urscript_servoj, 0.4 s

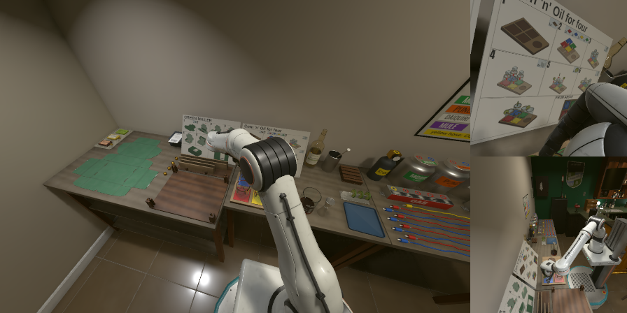R joints -39 42 83 -69 77 90, 661 285 128, 4 -9 -100, 65 -76 9, 0, tips 21 54 176, 23 80 178, 9 64 89, -15 61 80, -31 59 73. Torso joints 566. Base. Camera 22 178 816, 70 17 -69, 24 -97 0
servoj([-0.6777, 0.7248, 1.4404, -1.2120, 1.3493, 1.5767])
rq_move(255)
set_thumb([0.021, 0.054, 0.176])
set_index([0.023, 0.080, 0.178])
set_middle([0.009, 0.064, 0.089])
set_ring([-0.015, 0.061, 0.080])
set_little([-0.031, 0.059, 0.073])
set_torso([0.566])
set_base([0.000, 0.000, 0.0000])

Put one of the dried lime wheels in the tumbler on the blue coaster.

servoj([-0.6779, 0.7249, 1.4408, -1.2126, 1.3490, 1.5776])
rq_move(241)
set_thumb([0.021, 0.045, 0.177])
set_index([0.022, 0.085, 0.178])
set_middle([0.009, 0.061, 0.101])
set_ring([-0.014, 0.058, 0.087])
set_little([-0.031, 0.056, 0.080])
set_base([0.000, 0.000, -0.0001])
